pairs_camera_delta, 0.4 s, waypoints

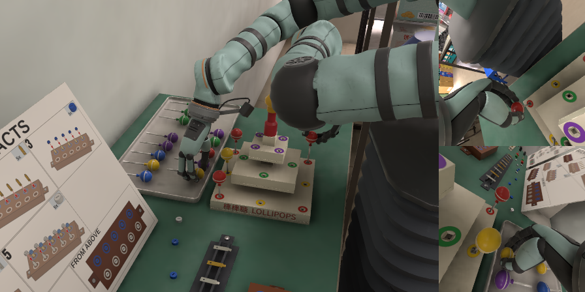R -44 54 984, 9 76 64, -62 55 -56, 18, tips 12 23 104, 20 54 106, 5 55 105. L 196 -24 983, -39 67 63, -92 -35 -20, 18, tips 13 -23 104, 20 -54 105, 5 -53 105. Base. Camera 1398, 2 -84 -54

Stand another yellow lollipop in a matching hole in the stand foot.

R: position x=-1 y=-25 z=-12 rotation rx=-0.2 ry=+0.6 rz=-2.3 grip=-15 thumb thumb_x=+1 thumb_y=+11 thumb_z=-3 index index_x=-1 index_y=-5 index_z=-2 middle middle_x=+0 middle_y=-5 middle_z=-2 | L: position x=+0 y=+9 z=+6 grip=-15 thumb thumb_x=+1 thumb_y=-9 thumb_z=-2 index index_x=-1 index_y=+6 index_z=-2 middle middle_x=+0 middle_y=+2 middle_z=+0 | base forward=+0 left=+0 turn_left=+0.0
